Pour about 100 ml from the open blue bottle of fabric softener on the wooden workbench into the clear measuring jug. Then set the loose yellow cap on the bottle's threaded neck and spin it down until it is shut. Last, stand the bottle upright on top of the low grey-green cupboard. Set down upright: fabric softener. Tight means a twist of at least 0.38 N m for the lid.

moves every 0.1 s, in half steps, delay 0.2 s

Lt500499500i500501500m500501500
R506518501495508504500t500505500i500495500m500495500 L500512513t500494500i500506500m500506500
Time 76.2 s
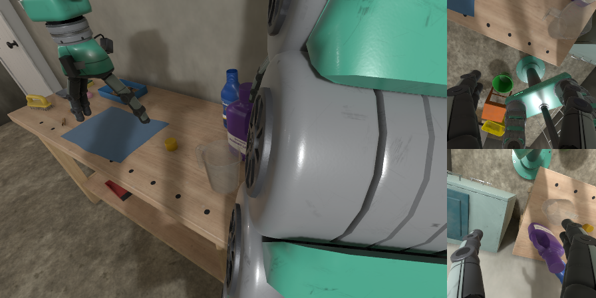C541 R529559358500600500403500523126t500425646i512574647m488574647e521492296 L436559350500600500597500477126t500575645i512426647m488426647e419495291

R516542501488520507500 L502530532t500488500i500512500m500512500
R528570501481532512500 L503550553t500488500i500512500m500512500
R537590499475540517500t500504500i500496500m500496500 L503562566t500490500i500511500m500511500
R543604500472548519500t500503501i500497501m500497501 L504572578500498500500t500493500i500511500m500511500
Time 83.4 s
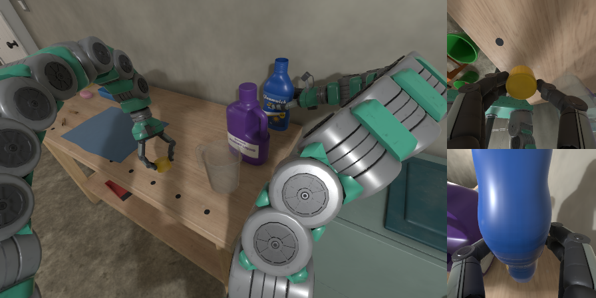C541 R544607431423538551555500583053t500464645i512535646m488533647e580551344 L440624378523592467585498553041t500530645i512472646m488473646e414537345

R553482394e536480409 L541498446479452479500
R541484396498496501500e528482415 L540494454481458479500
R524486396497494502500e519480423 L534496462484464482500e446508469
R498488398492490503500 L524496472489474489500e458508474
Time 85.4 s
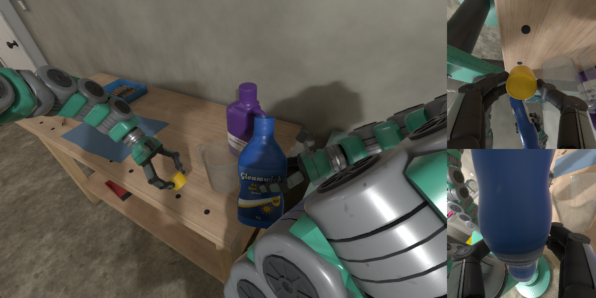C541 R513603336407537496513543589053t500465645i512535646m488533647e573530295 L454622360559574469546500589041t500530645i512472646m488473646e393537332

R421536518482484503500
R443526514487488503500
R462516509491492502500
R481506505496496501500
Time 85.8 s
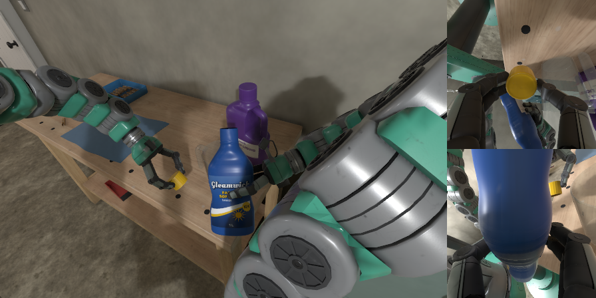C541 R496611338408532478500555583053t500465645i512535647m488533647e568536316 L454622360559574469546500589041t500530645i512472646m488473646e393537332

R492500503
Rt500530491m500473492
hold
R501500502496500501500
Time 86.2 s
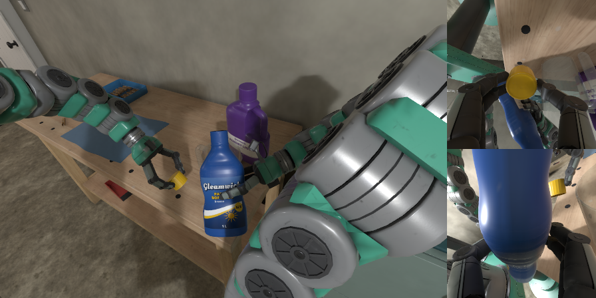C541 R492613339408531475497557582053t500465645i512535647m488533647e565539323 L454622360559574469546500589041t500530645i512472646m488473646e393537332

R500502507488500501500
R497504512480500500500
R495504514473500498500
R497500512466500498500
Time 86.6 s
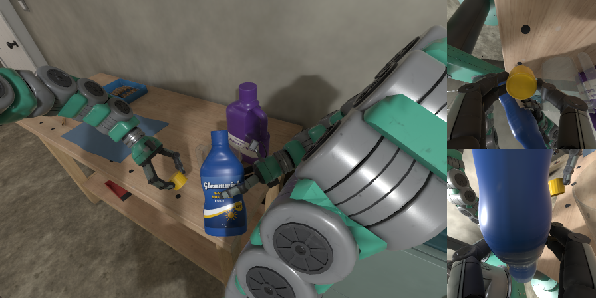C541 R492613340408530473497561579053t500465645i512535647m488533647e566539324 L454622360559574469546500589041t500530645i512472646m488473646e393537332

R499492506463500498500
R499488498462500499500
R498482491460502500500
R500480487460500500500
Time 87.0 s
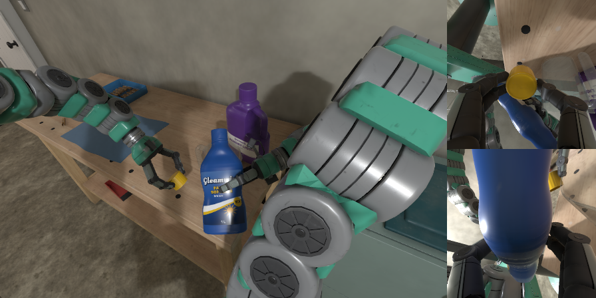C541 R492613342409525467498577563053t500465645i512536647m488534647e563541334 L454622360559574469546500589041t500530645i512472646m488473646e393537332

R501480489464500500500
R501482489472500499500
R500488493479500499500e506506501
R499492496484500499500e513508497
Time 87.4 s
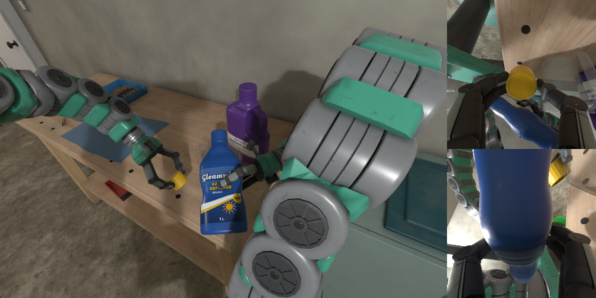C541 R491609339409515462498591542053t500465645i512536647m488534647e560542339 L454622360559574469546500589041t500530645i512472646m488473646e393537332

R500494497
hold
hold
hold
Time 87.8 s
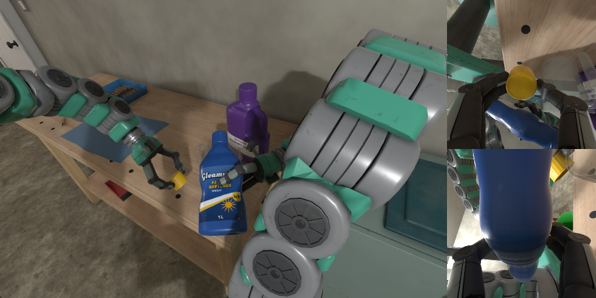C541 R491608338409513461499594534053t500465645i512536647m488534647e562543339 L454622360559574469546500589041t500530645i512472646m488473646e393537332

R500494500493500500500e503504500
R499492498490500500500e509506498
R500492497487500500500e510506497
R500492497487500500500e510506497
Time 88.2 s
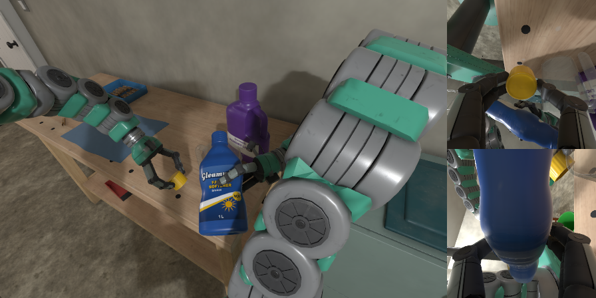C541 R491608338409512461499595532053t500465645i512536647m488534647e562543338 L454622360559574469546500589041t500530645i512472646m488473646e393537332

Re506504498
hold
hold
R500494500496500501500
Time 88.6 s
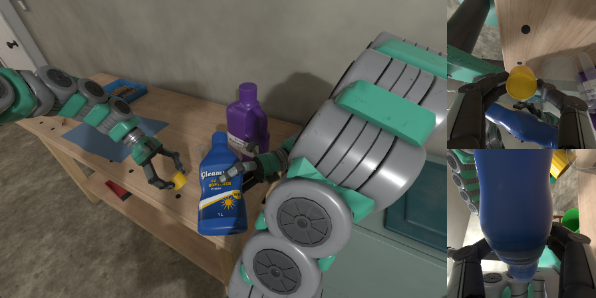C541 R491607338409510461499597526053t500465645i512536647m488534647e564544338 L454622360559574469546500589041t500530645i512472646m488473646e393537332

R502494499493500500500
R502494499492500499500
R500494500493500500500
R500494500
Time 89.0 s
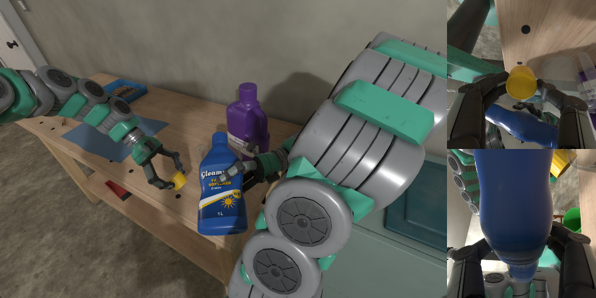C541 R491606338409509460499597524053t500465645i512536647m488534647e564544338 L454622360559574469546500589041t500530645i512472646m488473646e393537332

hold
hold
hold
hold
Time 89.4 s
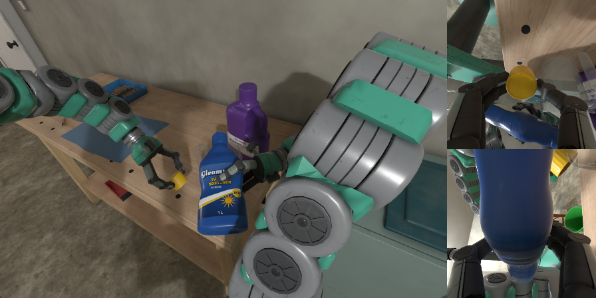C541 R491606338409508460499598522053t500465645i512536647m488534647e563544338 L454622360559574469546500589041t500530645i512472646m488473646e393537332

hold
hold
hold
hold
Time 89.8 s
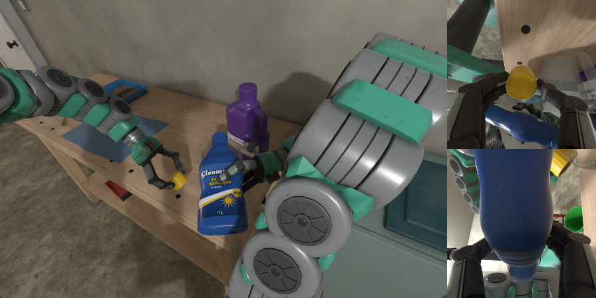C541 R491606338409508460499598522053t500465645i512536647m488534647e563544338 L454622360559574469546500589041t500530645i512472646m488473646e393537332

hold
hold
R500496500497500500500e503500498
R500494500494500499500e510504493
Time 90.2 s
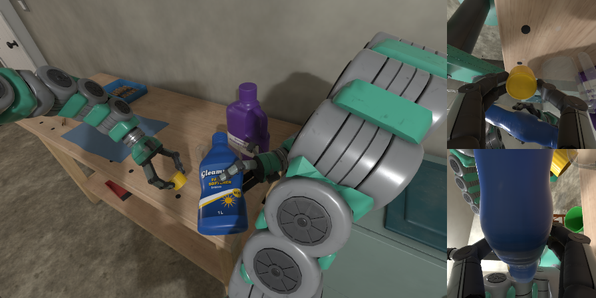C541 R491606338409508460499598522053t500465645i512536647m488534647e564544338 L454622360559574469546500589041t500530645i512472646m488473646e393537332

R500494500494500499500e511506491
R500496500494500499500e512506493
Re508504497
R500496500
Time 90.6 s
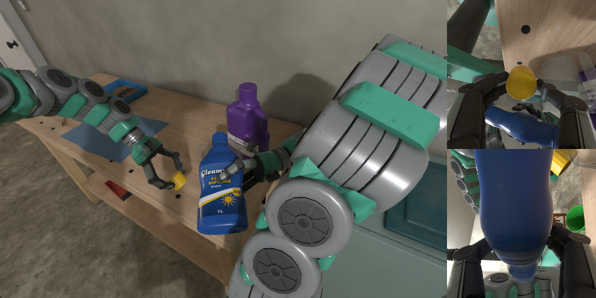C541 R491605337409507460499598519053t500465645i512536647m488534647e565545337 L454622360559574469546500589041t500530645i512472646m488473646e393537332

hold
hold
hold
hold
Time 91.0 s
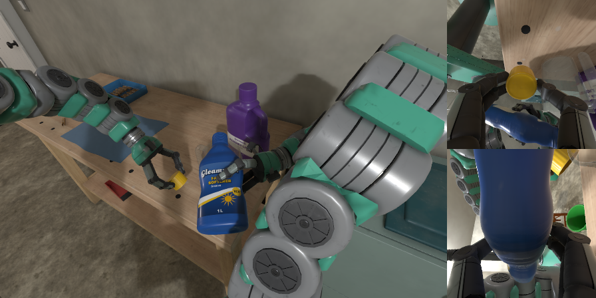C541 R491605337409507460499598519053t500465645i512536647m488534647e566545337 L454622360559574469546500589041t500530645i512472646m488473646e393537332

hold
hold
hold
hold
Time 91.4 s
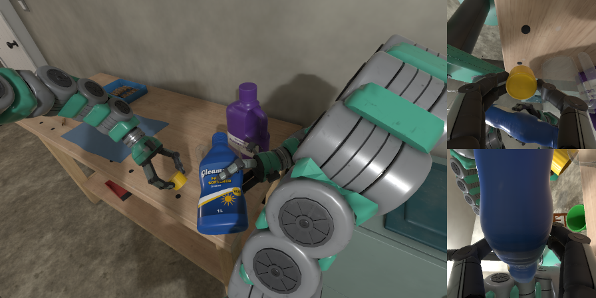C541 R491605337409507460499598519053t500465645i512536647m488534647e566545337 L454622360559574469546500589041t500530645i512472646m488473646e393537332

hold
hold
R500498500497500500500
R500496500496500501500
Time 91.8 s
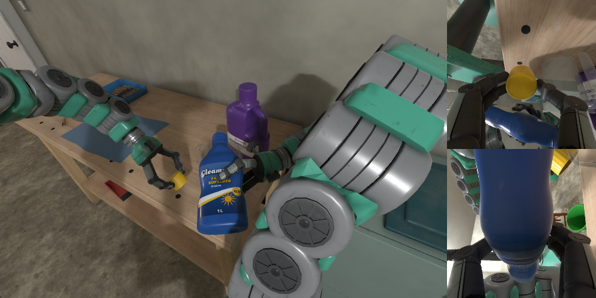C541 R491605337409507460499598519053t500465645i512536647m488534647e566545337 L454622360559574469546500589041t500530645i512472646m488473646e393537332

R500494500496500501500
R500494500496500501500
hold
hold
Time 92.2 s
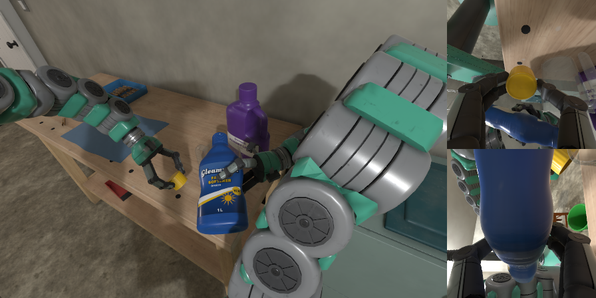C541 R491605337409506460499599517053t500465645i512536647m488534647e566545337 L454622360559574469546500589041t500530645i512472646m488473646e393537332

hold
hold
hold
hold
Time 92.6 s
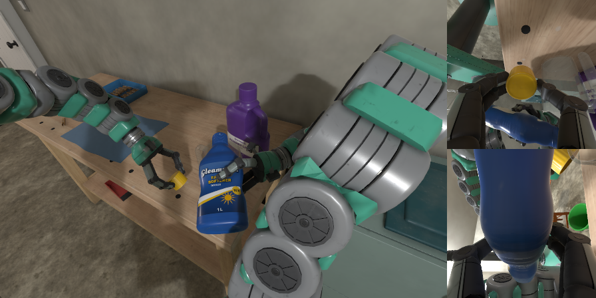C541 R491604337409506460499599516053t500465645i512536647m488534647e566545337 L454622360559574469546500589041t500530645i512472646m488473646e393537332

hold
hold
hold
hold
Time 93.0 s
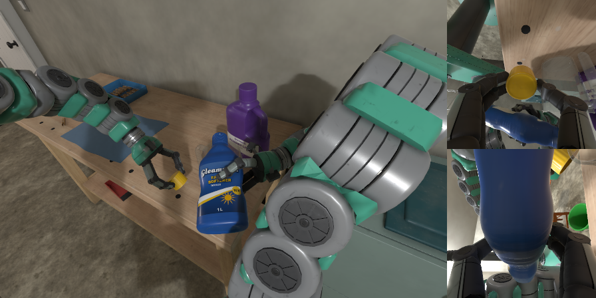C541 R491604337409506460499599516053t500465645i512536647m488534647e566545337 L454622360559574469546500589041t500530645i512472646m488473646e393537332

R500498500497500500500
R500496500
R500494500496500501500
R500494500496500501500
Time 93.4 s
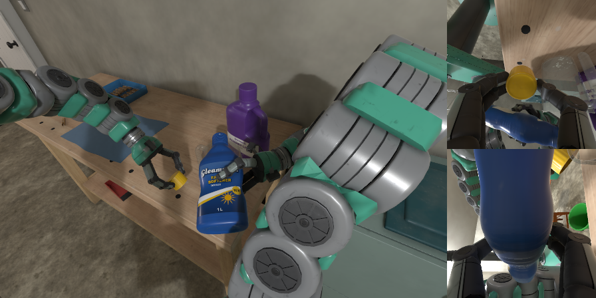C541 R491604337409506460500599515053t500465645i512536647m488534647e566545337 L454622360559574469546500589041t500530645i512472646m488473646e393537332

hold
hold
hold
hold
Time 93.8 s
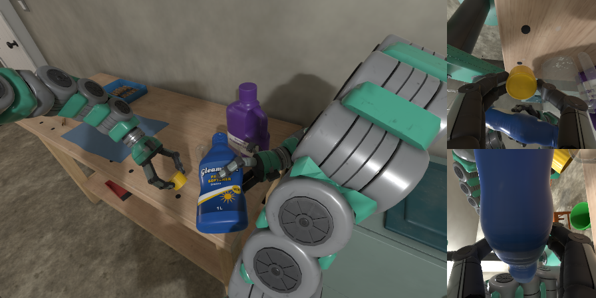C541 R491604337409505460499599514053t500465645i512536647m488534647e566545337 L454622360559574469546500589041t500530645i512472646m488473646e393537332

hold
hold
hold
hold
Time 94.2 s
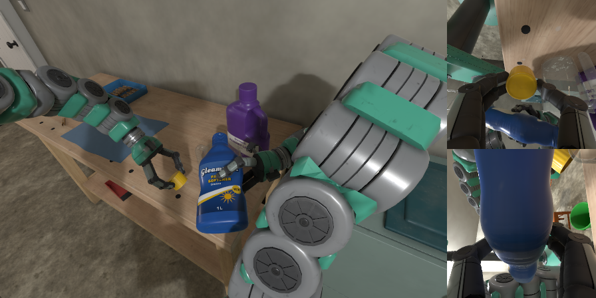C541 R491604337409505460499599514053t500465645i512536647m488534647e566545337 L454622360559574469546500589041t500530645i512472646m488473646e393537332

hold
hold
hold
hold
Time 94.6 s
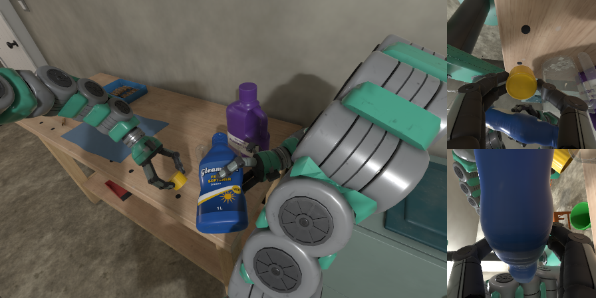C541 R491604337409505460499599514053t500465645i512536647m488534647e566545337 L454622360559574469546500589041t500530645i512472646m488473646e393537332

hold
hold
hold
hold
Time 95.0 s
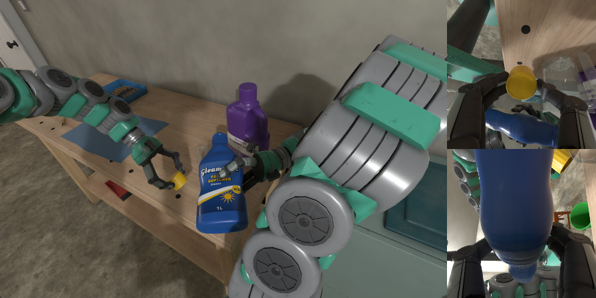C541 R491604337409505460499599514053t500465645i512536647m488534647e566545337 L454622360559574469546500589041t500530645i512472646m488473646e393537332

R500498500497500500500
R500496500494500499500
R500494500e504502499
R500494500496500501500e509506496
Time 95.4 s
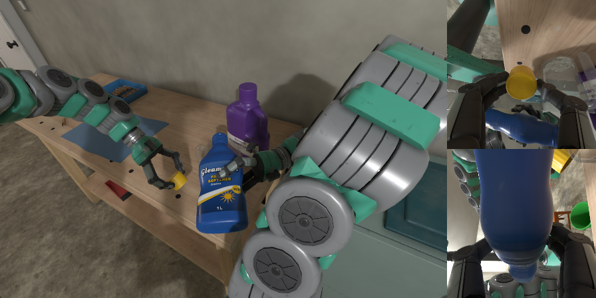C541 R491604337409505460500599513053t500465645i512536647m488534647e566545338 L454622360559574469546500589041t500530645i512472646m488473646e393537332

Re509506496
hold
hold
hold
